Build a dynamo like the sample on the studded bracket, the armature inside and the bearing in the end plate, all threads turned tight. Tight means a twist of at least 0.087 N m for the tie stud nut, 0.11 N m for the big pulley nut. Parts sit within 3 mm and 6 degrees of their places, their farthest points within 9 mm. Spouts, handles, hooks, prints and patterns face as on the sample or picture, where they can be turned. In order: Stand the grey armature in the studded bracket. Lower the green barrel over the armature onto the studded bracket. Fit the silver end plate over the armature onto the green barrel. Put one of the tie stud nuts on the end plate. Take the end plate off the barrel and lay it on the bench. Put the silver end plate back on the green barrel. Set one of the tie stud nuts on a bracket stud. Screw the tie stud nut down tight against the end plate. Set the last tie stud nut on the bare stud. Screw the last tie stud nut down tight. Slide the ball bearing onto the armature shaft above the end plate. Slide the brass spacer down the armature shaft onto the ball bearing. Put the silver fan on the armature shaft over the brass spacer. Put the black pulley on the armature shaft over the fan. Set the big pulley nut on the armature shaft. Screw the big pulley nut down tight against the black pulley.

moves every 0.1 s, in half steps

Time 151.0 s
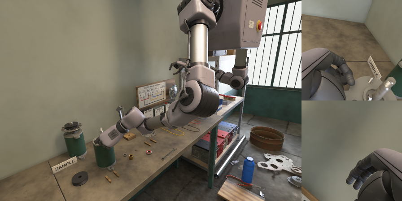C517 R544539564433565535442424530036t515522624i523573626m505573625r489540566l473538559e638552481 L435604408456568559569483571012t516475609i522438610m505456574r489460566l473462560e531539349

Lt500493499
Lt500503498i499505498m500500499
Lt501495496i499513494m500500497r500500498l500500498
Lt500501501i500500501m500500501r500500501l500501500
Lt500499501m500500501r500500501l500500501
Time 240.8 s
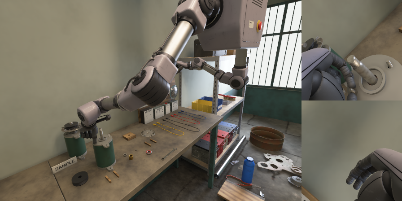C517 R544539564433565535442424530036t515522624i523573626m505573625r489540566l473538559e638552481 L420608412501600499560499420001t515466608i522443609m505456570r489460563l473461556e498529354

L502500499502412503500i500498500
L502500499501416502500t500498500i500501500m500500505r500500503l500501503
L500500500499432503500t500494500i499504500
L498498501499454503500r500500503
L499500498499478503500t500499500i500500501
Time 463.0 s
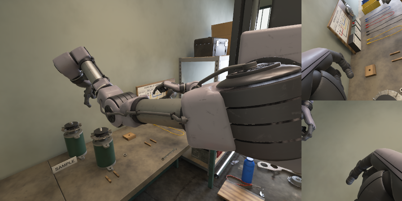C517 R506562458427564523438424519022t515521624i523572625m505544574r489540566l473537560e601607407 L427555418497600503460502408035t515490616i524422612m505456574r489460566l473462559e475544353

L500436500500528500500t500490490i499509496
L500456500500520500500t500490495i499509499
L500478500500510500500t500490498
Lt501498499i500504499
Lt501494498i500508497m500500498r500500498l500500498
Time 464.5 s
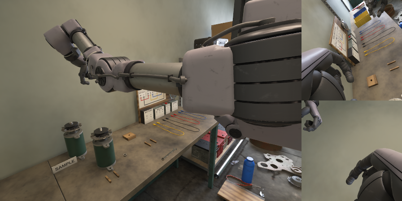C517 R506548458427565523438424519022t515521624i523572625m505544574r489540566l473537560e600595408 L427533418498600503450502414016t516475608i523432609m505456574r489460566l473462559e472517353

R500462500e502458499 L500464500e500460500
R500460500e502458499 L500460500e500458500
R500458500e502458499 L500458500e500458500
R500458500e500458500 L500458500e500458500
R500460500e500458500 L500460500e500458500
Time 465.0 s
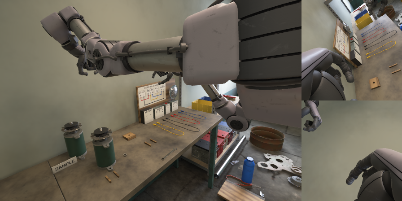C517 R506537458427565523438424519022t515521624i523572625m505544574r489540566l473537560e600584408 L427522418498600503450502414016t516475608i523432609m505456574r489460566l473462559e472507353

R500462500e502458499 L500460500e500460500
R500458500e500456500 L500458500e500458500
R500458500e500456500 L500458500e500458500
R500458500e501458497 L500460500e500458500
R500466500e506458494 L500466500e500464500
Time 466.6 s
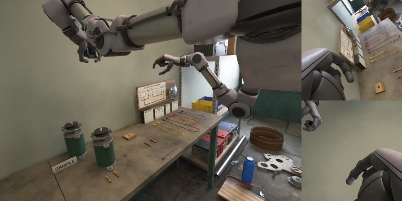C517 R508525464427565524439424519022t515521624i523572625m505544574r489540566l473537560e603570413 L429510425498600503449502414016t516475608i523432609m505456574r489460566l473462559e474493360

B525460488
B529453487
B532447485
B534443484
B536439482
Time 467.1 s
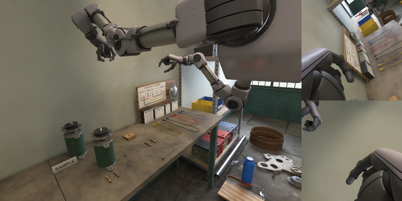C517 R519525496429564527440424522022t515521624i523572625m505544574r489540566l473537560e611570440 L438510461498600503445502417016t516475608i523432609m505456574r489460566l473462559e480493394

B536439482
B536439482
B535442483
B534444484
B532448485
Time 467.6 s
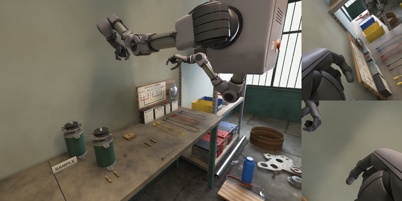C517 R536525534430564532441424526022t515521624i523572625m505544574r489540566l473537560e624570473 L453510505498600503439502420016t516475608i523432609m505456574r489460566l473462559e489493435

B528454487
B523461489
B518470491
B513478493
B508487496
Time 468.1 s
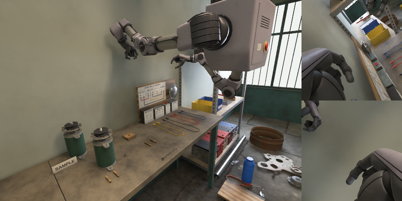C517 R547525558432564534442424528022t515521624i523572625m505544574r489540566l473537560e633570493 L463510531498600504436502423016t516475608i523432609m505456574r489460566l473462559e497493460

hold
hold
hold
hold
hold
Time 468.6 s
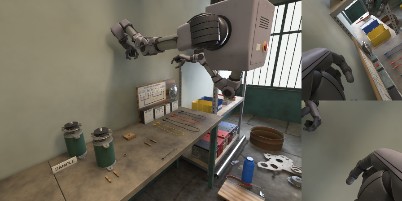C517 R547525559432565535442424528022t515521624i523572625m505544574r489540566l473537560e633570494 L463510533498600504436502423016t516475608i523432609m505456574r489460566l473462559e497493461

hold
L507510500498496497500
L515524502495492491500
L530548503489488486500
L542566503482482478500
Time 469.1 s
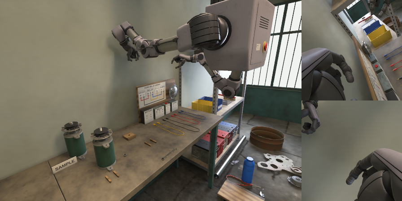C517 R547525559432565535442424528022t515521624i523572625m505544574r489540566l473537560e633570494 L467515533504600500441502420016t516475608i523432609m505456574r489460566l473462559e499498462

L555590502478474471500
L559602502476468468500
L551608492475466471500
L539608483473464474500
L520606471469462479500
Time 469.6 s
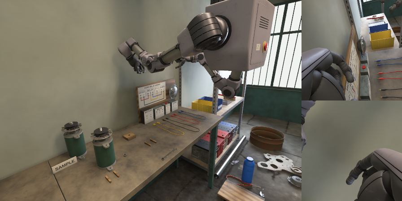C517 R547525559432565535442424528022t515521624i523572625m505544574r489540566l473537560e633570494 L481540531531594483465495407016t516475608i523432609m505456574r489460566l473462559e506519460

L506600464469460484500
L497600457468460486500
L495602454468460486500
L493598453468460489500
L490596448467458492500
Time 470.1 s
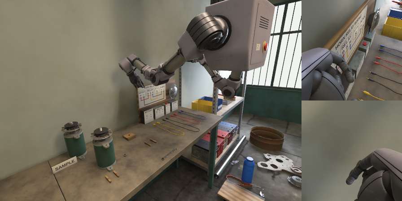C517 R547525559432565535442424528022t515521624i523572625m505544574r489540566l473537560e633570494 L481566520551582473497470405016t516475608i523432609m505456574r489460566l473462559e509535453

L485586441467460496500
L479584434467458499500
L477576432469458503500
L474576427467458504500
L473574425465458505500
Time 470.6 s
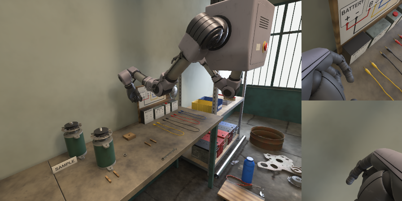C517 R547525559432565534442424528022t515521624i523572625m505544574r489540566l473537560e633570494 L477586503562573472530445422016t516475608i523432609m505456574r489460566l473462559e512548443

L472572426465460505500
L473572428466460506500
L473572425466458506500
L474566427467458508500
L476558430470458509500
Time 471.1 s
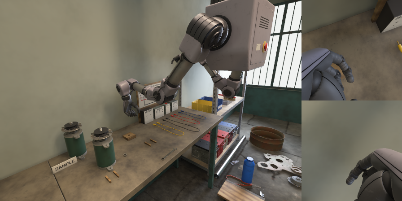C517 R547525559432565534442424528022t515521624i523572625m505544574r489540566l473537560e633570494 L470604484569568476556429458016t516475608i523432609m505456574r489460566l473462559e512555433

L479550434471456510500
L480542435473456514500
L480534440474456516500
L482532439474456516500
L484530442474456516500
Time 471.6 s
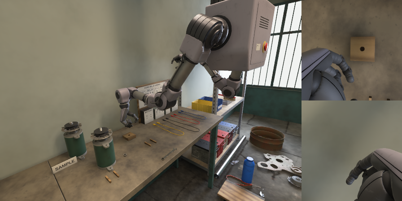C517 R547525559432565535442424528022t515521624i523572625m505544574r489540566l473537560e633570494 L465615468569571487572431501016t516475608i523432609m505456574r489460566l473462559e514561424

L484530442474456518500
L484528442474456518500
L484528442475456517500
L485528444477456516500
L485526448477456516500
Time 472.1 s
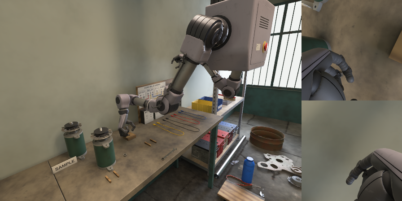C517 R547525559432565535442424528022t515521624i523572625m505544574r489540566l473537560e633570494 L460623454561579496572447544016t516475608i523432609m505456574r489460566l473462559e515564418

L487520452479454520500
L489514458481454523500
L493508465484456524500
L496506470485456525500
L495504473486456527500
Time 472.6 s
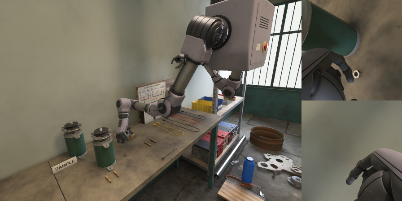C517 R547525559432565535442424528022t515521624i523572625m505544574r489540566l473537560e633570494 L457627443544590504555469577016t516475608i523432609m505456574r489460566l473462559e517566414

L496504474487456529500
L496504474487456529500
L496504474486456527500
L496504474488456526500
L495504477488456526500
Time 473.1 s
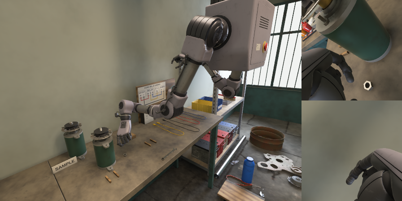C517 R547525559432565535442424528022t515521624i523572625m505544574r489540566l473537560e633570494 L455628437518598506525490596016t516475608i523432609m505456574r489460566l473462559e520567412

L497504479488460526500
L497502483489466521500
L499502487492476514500
L498502492496486509500
hold
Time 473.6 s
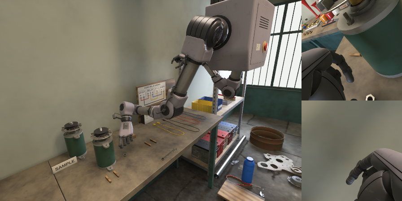C517 R547525559432564535442424528022t515521624i523572625m505544574r489540566l473537560e633570494 L453629432501600500500500600016t516475608i523432609m505456574r489460566l473462559e520567413

L500500500498498501500
L500500500
hold
hold
L500508500
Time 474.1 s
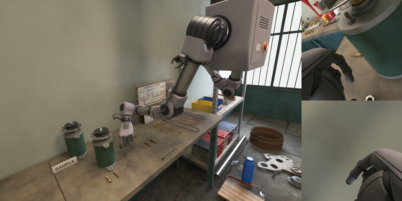C517 R547525559432565535442424528022t515521624i523572625m505544574r489540566l473537560e633570494 L453629432500600500499500600016t516475608i523432609m505456574r489460566l473462559e520567413

L499518498
L499534498502498499500
L499546498
L497550499
L499548498
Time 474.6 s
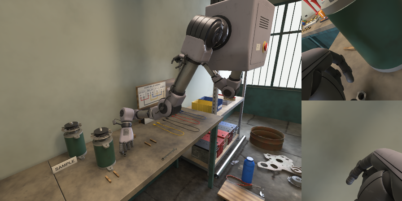C517 R547525559432565535442424528022t515521624i523572625m505544574r489540566l473537560e633570494 L453639432501600500498500600016t516475608i523432609m505456574r489460566l473462559e518566415

L499540498501500502500
L500530500
L500518500
L500510500
hold
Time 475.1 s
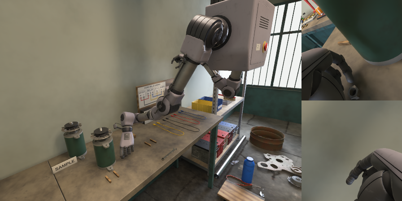C517 R547525559432564535442424528022t515521624i523572625m505544574r489540566l473537560e633570494 L453645432500600501498499600016t516475608i523432609m505456574r489460566l473462559e516564418

hold
Lt500499500i500501500
L500500500t500495500i500505500
hold
Li500505500
Li500505500
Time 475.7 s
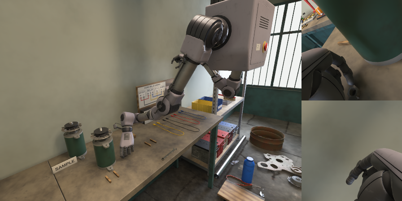C517 R547525559432565535442424528022t515521624i523572625m505544574r489540566l473537560e633570494 L453645432500600501498499600008t516470608i522438609m505456574r489460566l473462559e516564418

Lt500499500i500505500
Lt500498500i500505500
Lt500501500i500501500
Lt500498499i500502499m500500499r500500499l500500499
Lt501497498i500503498m500500497r500500497l500500498
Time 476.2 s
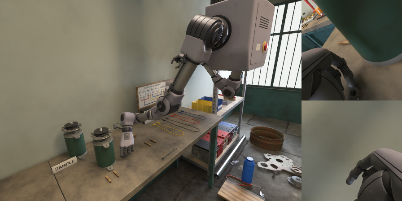C517 R547525559432565535442424528022t515521624i523572625m505544574r489540566l473537560e633570494 L453645432500600501498499600006t515470608i522441609m505456574r489460565l473462559e516564418

Lt501495498i500504498l500500497
Lm500500497r500500497
Li500505498m500500497r500499498l500499498
Lt501495499m500500497r500499498l500499498
Lt501494498i500506497m500500497r500499498
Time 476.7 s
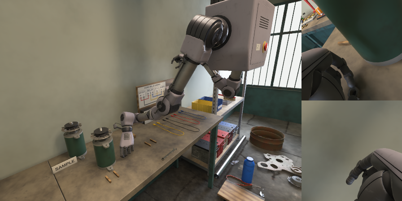C517 R547525559432565535442424528022t515521624i523572625m505544574r489540566l473537560e633570494 L453645432500600501498499600006t516470608i522441609m505456569r489459561l473462555e516564418

Lt501493498i500507497m500500497r500499497l500499498
L500500500
L500496500t501491497i499508496m500499497r500499497l500499498
L500486500
L502474499501498502500
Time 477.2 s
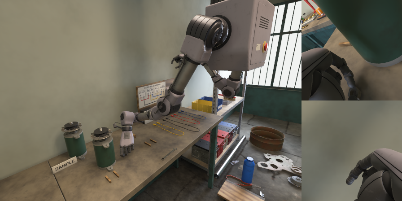C517 R547525559432565535442424528022t515521624i523572625m505544574r489540566l473537560e633570494 L453643432500600501498499600006t515469608i522441610m505455564r488458557l472460553e517565417

L501460495501494506500i499509495m500500498r500499499l500499498
L504448488503492510500
L505436478502494515500
L506428471499502517500
L504422465493514516500
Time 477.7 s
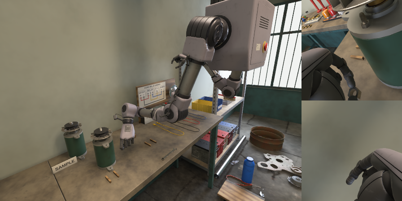C517 R547525559432565534442424528022t515521624i523572625m505544574r489540566l473537560e633570494 L454627427488599502496498600006t515470609i522442610m505455563r488457556l472459551e524570407

L500418461488526514500
L497420460480536510500
L493424462475542506500
L493428465472542500500
L493428465468542498500
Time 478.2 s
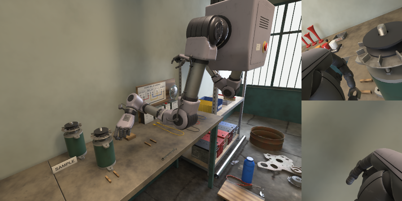C517 R547525559432565534442424528022t515521624i523572625m505544574r489540566l473537560e633570494 L452607417482598489529516594006t515470609i522442610m505455563r488457556l472459551e532573397

L490432468467540496500
L487434471468542494500
L475436471470542490500
L465442472476542487500
L451450481486538485500
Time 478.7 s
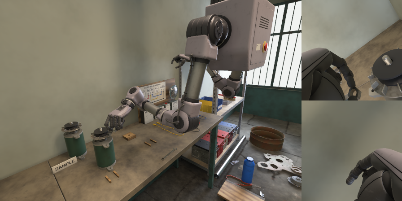C517 R547525559432565534442424528022t515521624i523572625m505544574r489540566l473537560e633570494 L447591409482594472562533571006t515470609i522442610m505455563r488457556l472459551e531573388

L441460491499534482500
L432476504514524480500
L428488513525518480500
L433498517531510481500
L445500517530506484500
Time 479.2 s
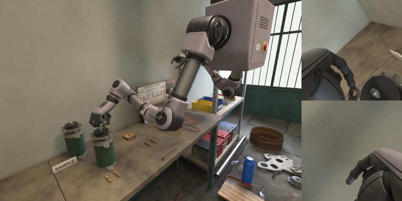C517 R547525559432564535442424528022t515521624i523572625m505544574r489540566l473537560e633570494 L430587411495599490577510563006t515470609i522442610m505455563r488457556l472459551e513566380

L462502514525502487500
L475502508515502491500
L489502504507500496500
hold
hold
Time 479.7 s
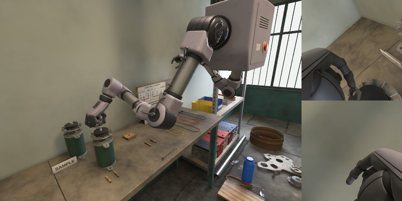C517 R547525559432565535442424528022t515521624i523572625m505544574r489540566l473537560e633570494 L426588414500600500578500562006t515470609i522442610m505455563r488457556l472459551e506563378

hold
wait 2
L505502504
L508504509
L511506514
L511508514
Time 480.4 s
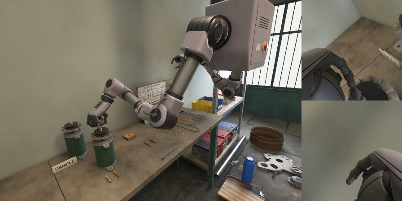C517 R547525559432565535442424528022t515521624i523572625m505544574r489540566l473537560e633570494 L428589416500600500578500562006t515470609i522442610m505455563r488457556l472459551e507564379

L508506509
L503504505
hold
L501502502
hold
hold
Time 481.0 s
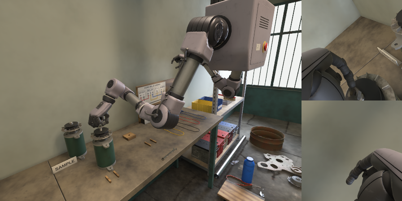C517 R547525559432565535442424528022t515521624i523572625m505544574r489540566l473537560e633570494 L429590417500600500578500562006t515470609i522442610m505455563r488457556l472459551e508565381

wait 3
L499502498
L498504501
L500506500
hold
L500504500
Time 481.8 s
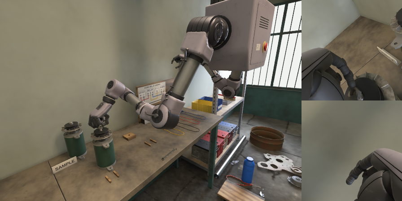C517 R547525559432565535442424528022t515521624i523572625m505544574r489540566l473537560e633570494 L429590417500600500578500562006t515470609i522442610m505455563r488457556l472459551e509565381

hold
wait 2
L500500500
L500502500
L502506499
L503508501
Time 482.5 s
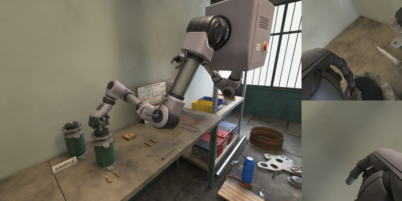C517 R547525559432565535442424528022t515521624i523572625m505544574r489540566l473537560e633570494 L429592417500600500578500562006t515470609i522442610m505455563r488457556l472459551e509565381

hold
L501504502500502500500
hold
hold
L500504500500550500500
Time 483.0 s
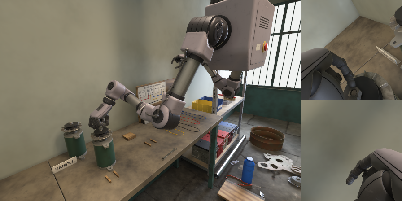C517 R547525559432564535442424528022t515521624i523572625m505544574r489540566l473537560e633570494 L428592417500600500580500560006t515469608i522441610m505455563r488457556l472459551e509565381

L497504499500600500500
L497504499500626500500
L497504499500626500500
L498504501500628500500
L501504502500626500500
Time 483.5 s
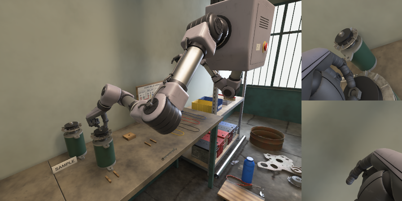C517 R547525559432565534442424528022t515521624i523572625m505544574r489540566l473537560e633570494 L428592417500600499590500457006t515470608i522442609m505455563r488457556l472459551e504547346

L501502502502614499500
L500502500502594499500
L500504500502586499500t503490497r500500499
L500504500500582500500
L499504498500584500500
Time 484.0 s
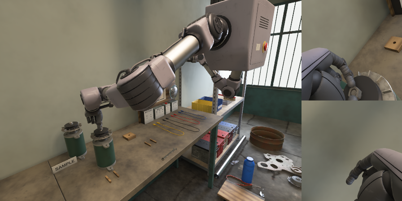C517 R547525559432564535442424528022t515521624i523572625m505544574r489540566l473537560e633570494 L428592418499600499531500405006t515469608i522441610m505455563r488457556l472459551e490525338

L500504500500588500500
L500504500500600500500
L501504502500612500500
L503504501499622498500
L504504502499622498500t501493497i499508496
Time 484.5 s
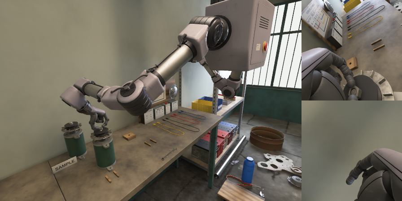C517 R547525559432564535442424528022t515521624i523572625m505544574r489540566l473537560e633570494 L428592419499600500441499419005t516469608i522440610m505455563r488457555l472459551e484538361

L504502502501580497500t501498499i500504499
Lt500501500i500500501
Li500499500
Lt500501500i500498500
L500502500t500502500i500498500
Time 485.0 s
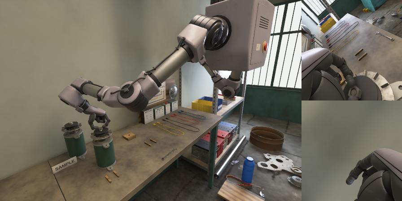C517 R547525559432564535442424528022t515521624i523572625m505544574r489540566l473537560e633570494 L428592419500600501423500436007t516470608i522440610m505455563r488457555l472459551e481541375

Lt500504500i500497500
Lt500505500i500496500
Lt500503500i501496500m500501504r500502503l500501503
L500500500500494500500t500501500m500501506r500501505l500501504
L497502499498456501500t500499500m500500507r500501505l500501504
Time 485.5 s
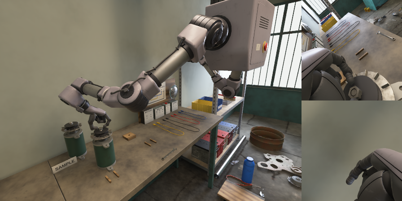C517 R547525559432564535442424528022t515521624i523572625m505544574r489540566l473537560e633570494 L428592419500600501426500433013t516474608i523435610m505457567r488458559l472460554e481541375

L495502496498412501500i500499500m500500506r500501506l500501504
L496500493500384500500m500500505r500501505l500501504
L499500494502378499500r500501504l500501503
L499500498503388501500m500500502l500501502
L500500500503404501500
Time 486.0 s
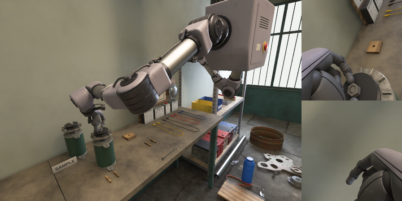C517 R547525559432565534442424528022t515521624i523572625m505544574r489540566l473537560e633570494 L427593417500600498512498401013t516473608i523434610m505457574r489460565l473462559e488530345

L501498502504412502500
L503498501504412502500
L503500501501412502500r500500501
L502500499501412502500
L502500499501398502500
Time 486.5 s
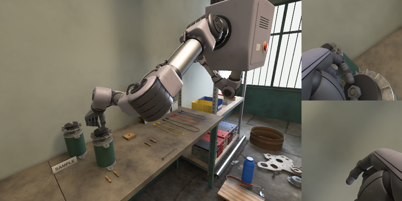C517 R547525559432565535442424528022t515521624i523572625m505544574r489540566l473537560e633570494 L428593417501600499579499439013t516473608i523434610m505457574r489460566l473462559e496533338

L501500497499384503500
L502500499499374503500
L504500500499370503500t500498500i500502500
L504500500498374501500t500495500i500505500
L505500501497382499500
